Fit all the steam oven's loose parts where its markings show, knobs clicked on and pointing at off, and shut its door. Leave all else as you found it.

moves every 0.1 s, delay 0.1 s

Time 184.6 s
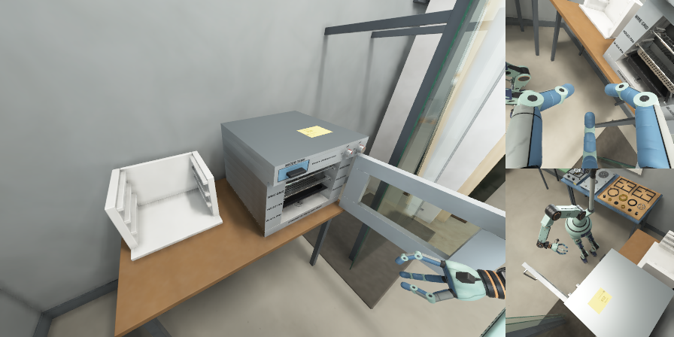C533 R616645320422550538544500590054t500465647i530517647m470517647e609547282 E483533

R500500500
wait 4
R500501501
hold
hold
hold
B500499500
B498497500
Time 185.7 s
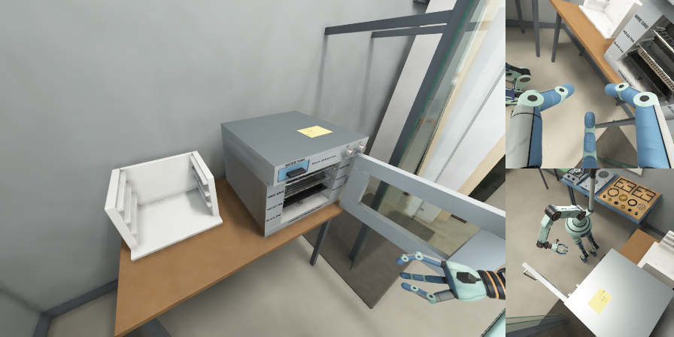C533 R616645321422550538544500590054t500465647i530517647m470517647e610548283 E483533

R500500500 B496493500
B495490500
B493487500
B492483500
B490480500
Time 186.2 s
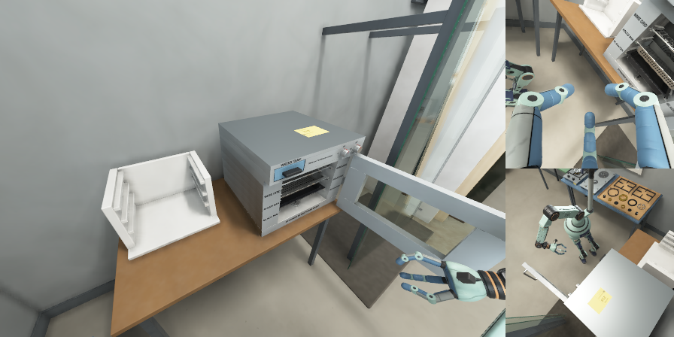C533 R616645320422550538544500590054t500465647i530517647m470517647e610547282 E483533

B489477500
B487474500
B486472500
B485470500
B483468500
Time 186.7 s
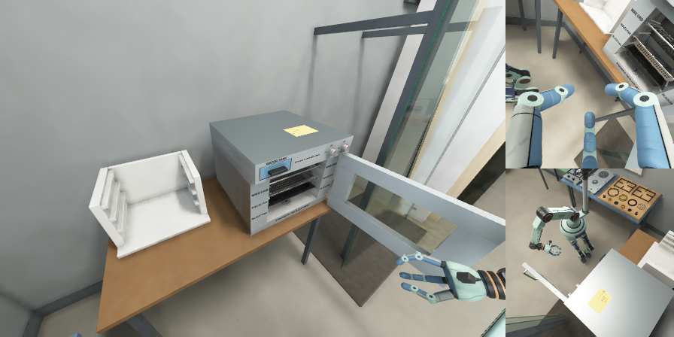C533 R616645320422550538544500590054t500465647i530517647m470517647e610547283 E483533

B482466500
B482464500
B482463500
B481462500
B481463499
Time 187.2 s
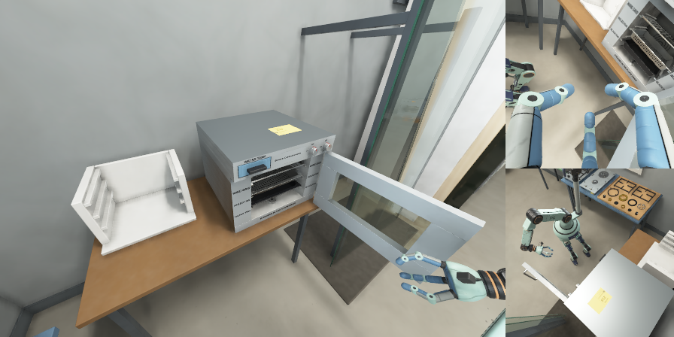C533 R616645320422550538544500590054t500465647i530517647m470517647e610547283 E483533

B481462499
B481462500
B481462500
B481463500
B482465500
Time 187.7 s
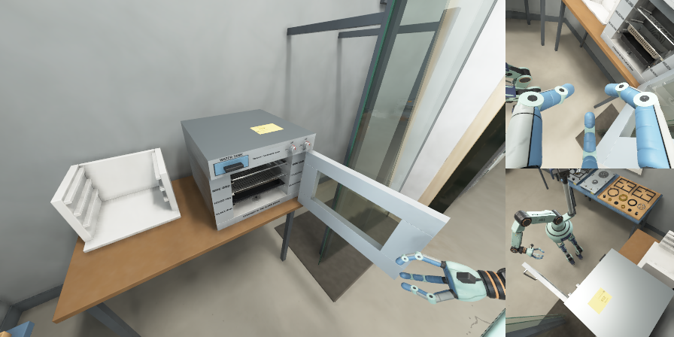C533 R616645320422550538544500590054t500465647i530517647m470517647e609547283 E483533

B483466500
B483467500
B484468500
B485471500
B487474500
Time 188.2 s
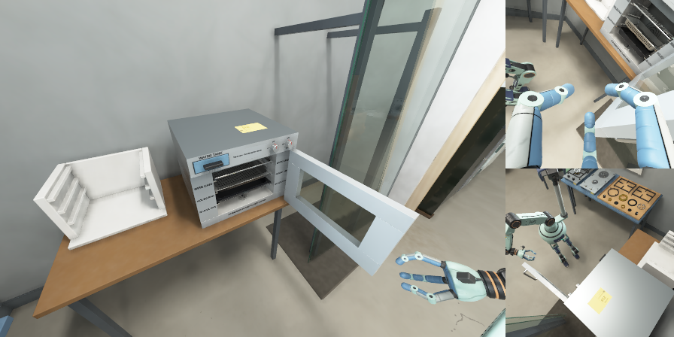C533 R616645321422550538544500590054t500465647i530517647m470517647e609547283 E483533

B488476500
B490479500
B491482500
B492485500
B494489500
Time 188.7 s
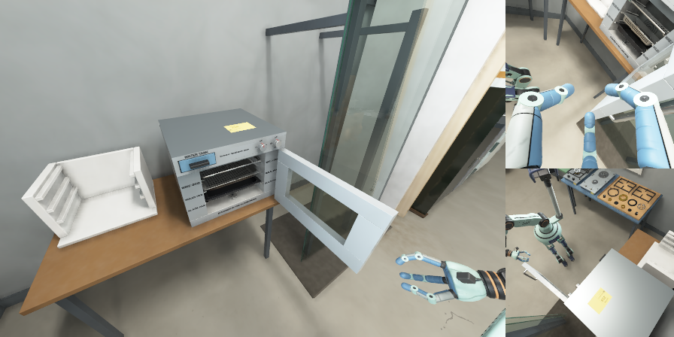C533 R616645320422550538544500590054t500465647i530517647m470517647e610547282 E483533

B496493500
B498496500
hold
hold
R507500511
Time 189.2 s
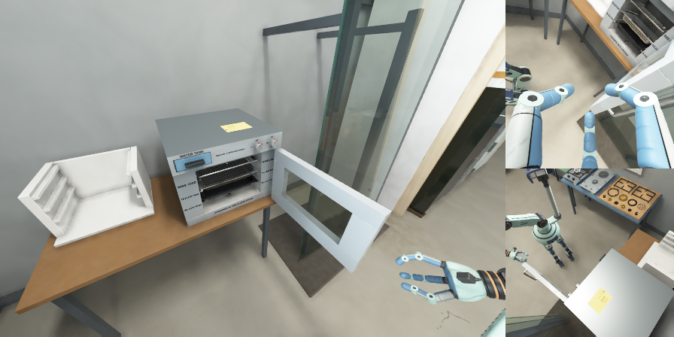C533 R616645321422550538544500590054t500465647i530517647m470517647e609547283 E483533

R515500523
R521500534
R525500542
R524500547
R521500550
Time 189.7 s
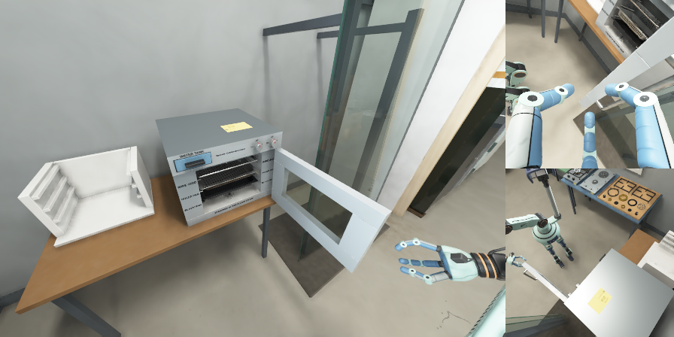C533 R625645334422550537543501590054t500465647i530517647m470517647e613555288 E483533

R515500550
R507500547
R502500538
R500500527
R500500515
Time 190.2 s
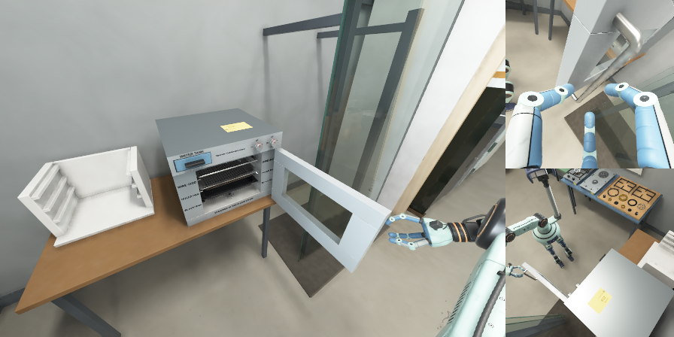C533 R631645361422550537543501590054t500465647i530517647m470517647e616569299 E483533

hold
R500500500
hold
R499501501t500506500i495497500m505497500
R492505504
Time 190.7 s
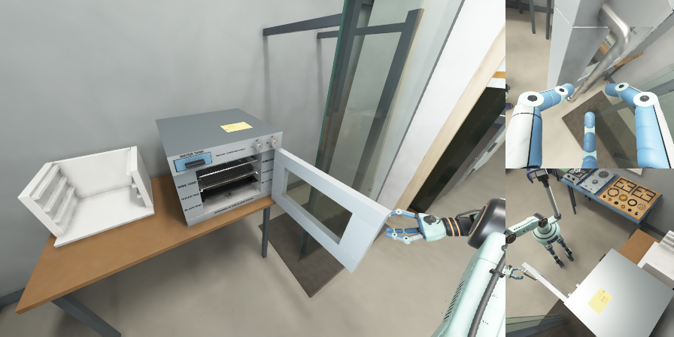C533 R631645363422550538544500590052t500466647i530517647m470517647e616570300 E483533

R485510507t500506500
R481511510t500506500i495497500m505497500
R480512510t500506500i495497500m505497500
R481512510t500506500m505497500
R481512510t500506500i495497500m505497500
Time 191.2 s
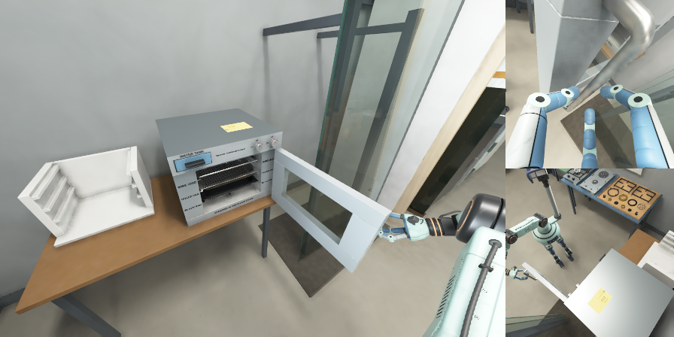C533 R621651368422550538544500590034t500476647i522513647m478513647e611569304 E483533

R484511509t500506500i495497500m505497500
R487508507t500506500i495497500m505497500
R492505502t500506500i495497500m505497500
R495501498t500506500i495497500m505497500
R493500493500499500500t500506500i495497500m505497500
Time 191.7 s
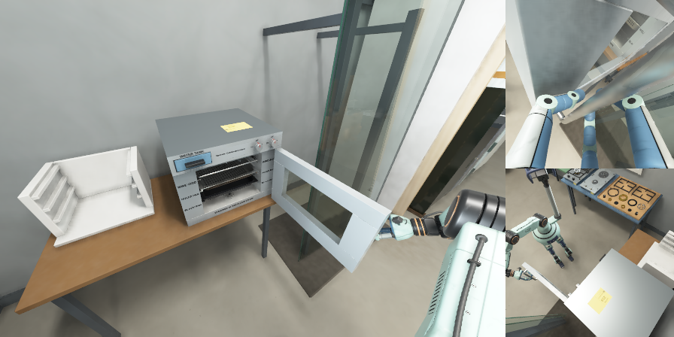C533 R615655371422550538544500590017t500485647i515509647m485509647e609569306 E483533

R487500490500498500500t500506500i495497500m505497500
R480500485500497500500t500506499i495497499m505495499
R474500481500497500500t500506500i495497500m506495499
R466500477500496500500t500505500i495497500m506495499
R459500474500495500500t500504500i496498500m506495499
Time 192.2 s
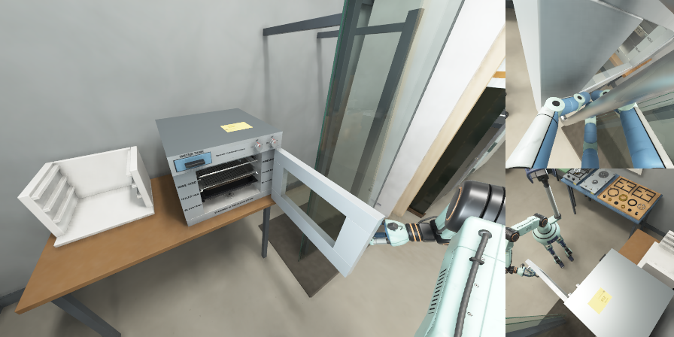C533 R605655363421550535540500592004t500493647i509505647m490508648e605563305 E483533

R454500474499494500500i495497500m506494499
R452500476499494500500t500505498i494496497m506494496
R451500478500494500500t500519488i477486482m522485482
R450500480500494500500t500532475i463479461m536477461
R450499483499495500500t500538466i458476447m541474448
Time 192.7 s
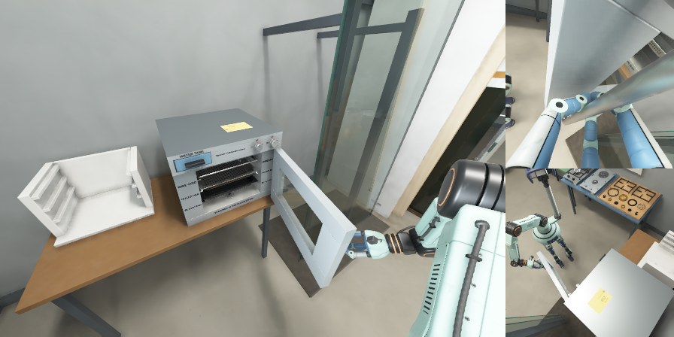C533 R576655349418550526530499595000t500496646i506504647m495506646e591550304 E483533

R448499484499496500500i459476449m539474450
R447500487t500536468m539474451
R447500489t500535468
R446500492
R446500495
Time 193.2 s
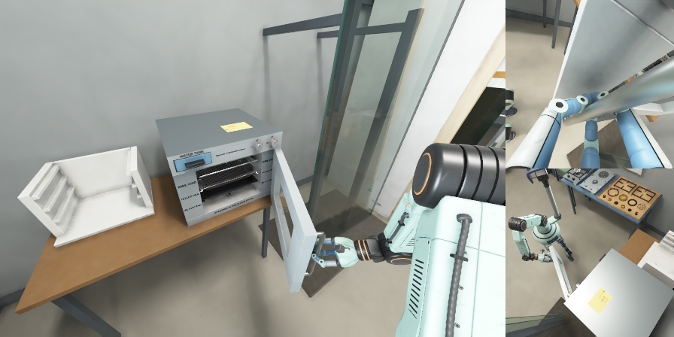C533 R550655342417551523527500596000t500497645i506504646m496506646e579543304 E483533

R445499498
R445499500500500501500t500535469
R446500503
R446500506
R446499509500504500500
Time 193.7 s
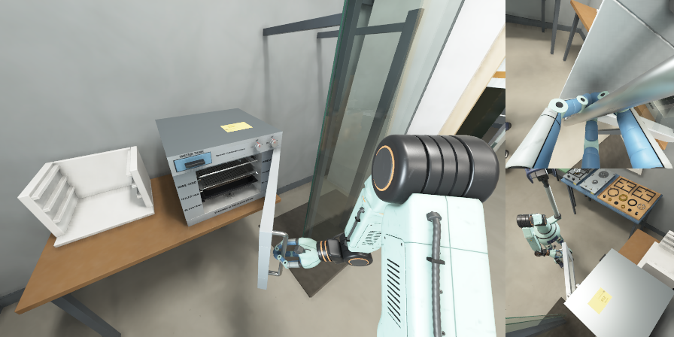C533 R516655342417550523526500596000t500497645i506504646m496506646e558540305 E483533

R446499511500508500500
R447500514501511501500
R447500517501512501500
R448499520500513501500
R449499523500513501500
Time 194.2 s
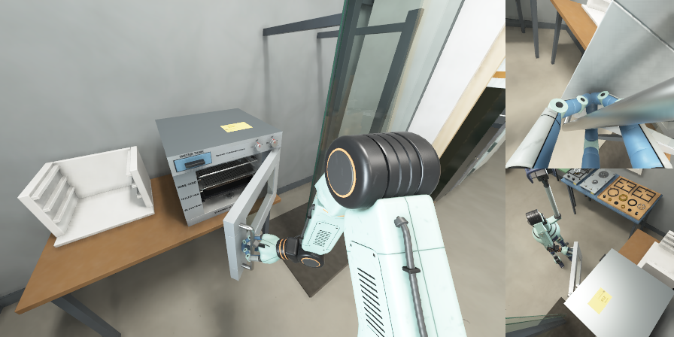C533 R491655349421551536541500591000t500497645i506504646m496506646e543539304 E483533

R450499525501514500500
R451499527501514500500
R453499529500513501500t500531474i463478458m535476460
R456499530500512501500t500526479i468481467m529478468
R461499529501511501500t500520485i473485476m523482477
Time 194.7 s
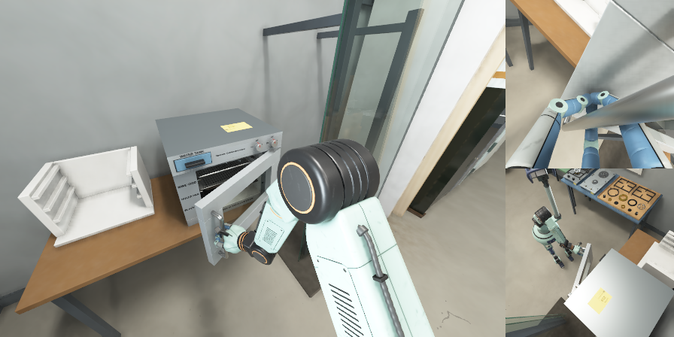C533 R465655363432551553562500579000t500497645i506504646m496506646e526542302 E483533

R464499528501511501500t500514490i480489484m517486485
R469499527500509500500t500508494i488494491m509491492
R472498526500507500500t500502498i496499498m501496498
R475499524501506500500t500500499i498501499m499497499
R478499522501505500500i498501499
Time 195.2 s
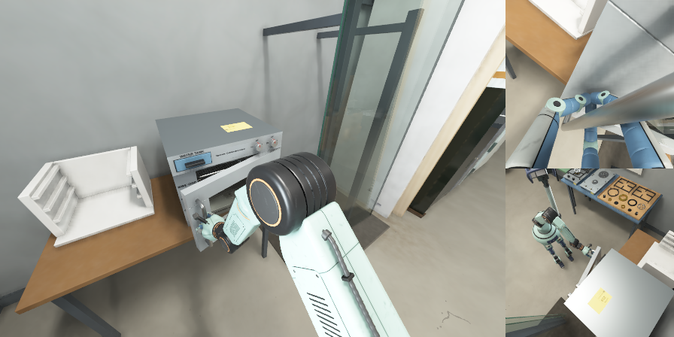C533 R447655377441550564574500568000t500494645i507504646m494506646e514548303 E483533

R481500520500504501500
R483499519500504501500i498500499
R485499517500504500500t500499500i500501501m499499501
R487500515500503500500
R489500514500502500500
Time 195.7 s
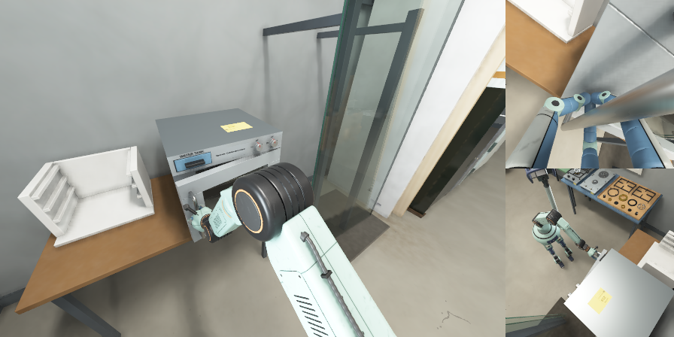C533 R437655388447550568579500562002t500492646i507506647m492505647e508555306 E483533

R490500513500502500500i498499500m501498500
R491500511501502500500t500501500i498498500m502498500
R492500510501502500500m503498500
R493500509500502500500t500505497i492495495m509495494
R493499509500502500500t500520486i474485477m527485476
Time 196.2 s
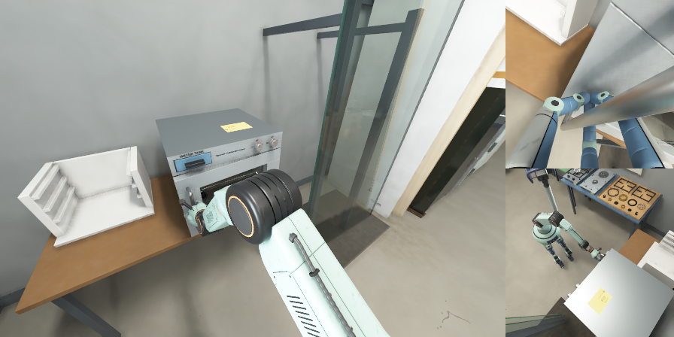C533 R432655395449550570581500559000t500492646i506505647m493504647e505559307 E483533

R494500509500502500500t500526481i468482468m532482468
R495501507t500519487i475486478m524485478
Rt500529477i465480462m534479462
R501500499t500533471i461478452m539477452
R500501499
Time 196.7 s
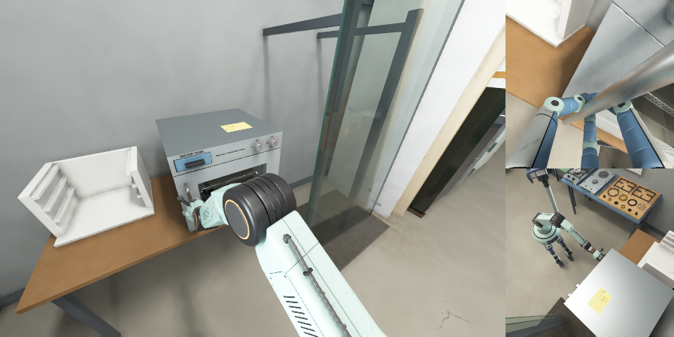C533 R430655398451550571582500557000t500494644i504503645m495503645e503562308 E483533

Rt500533472i461477452m539477453
Rt500532473i461477453m538477454
Rt500520484i472483471m528483471
R502500498t500494498i499499494m501499494
Rt500474503i522512502m478512502
R503499496t500473503i524514502m476513502
R506496492t500478504m476513504
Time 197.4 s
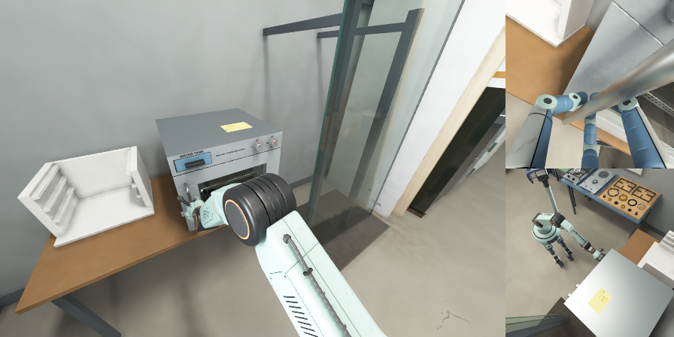C533 R430655398451550571582500557016t500481644i512507644m488508644e504562308 E483533

R509492490
R513488485m495503501
R516485480m499500500
R519482475
R521480471
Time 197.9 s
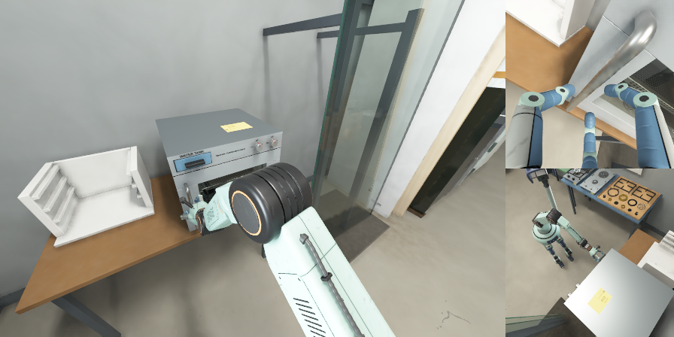C533 R438647388450550571582500557052t500466647i529517646m470517647e509550302 E483533

R521479469m501500500
R520479470
R516484477
R511489484
R505495491
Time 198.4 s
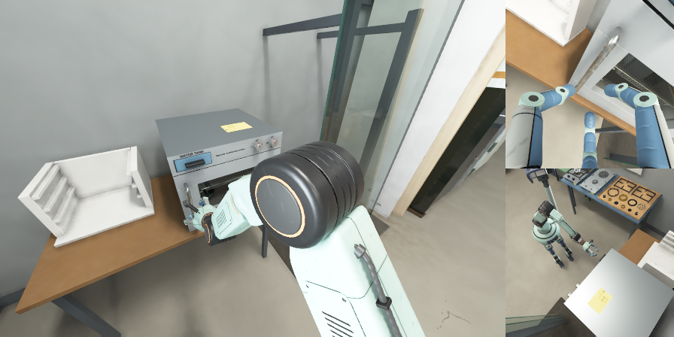C533 R448638375451550571582500557052t500466647i529517646m471517646e516539293 E483533

R501499497
hold
hold
hold
hold
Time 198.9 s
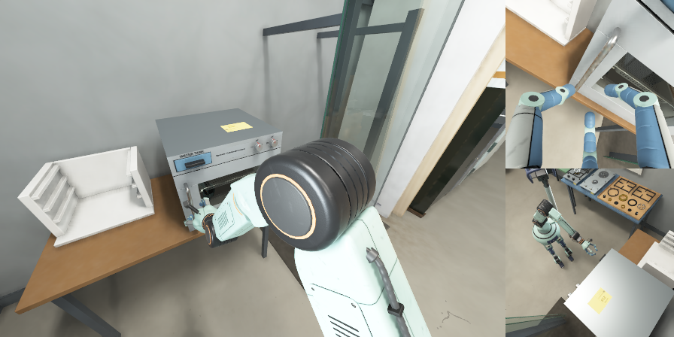C533 R448637373451550571582500557052t500466647i529517646m471517646e518537291 E483533

hold
hold
hold
hold
hold
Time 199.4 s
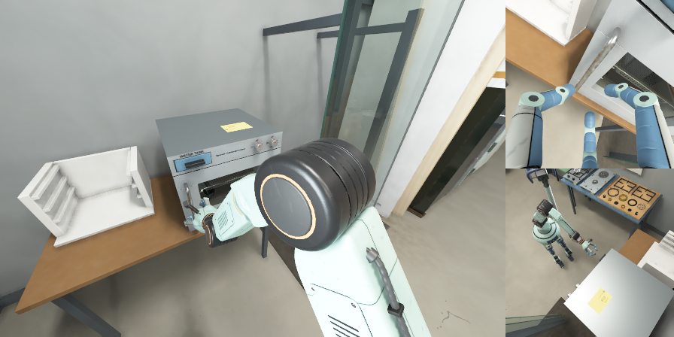C533 R448637373451550571582500557052t500466647i529517646m471517646e518537291 E483533

done
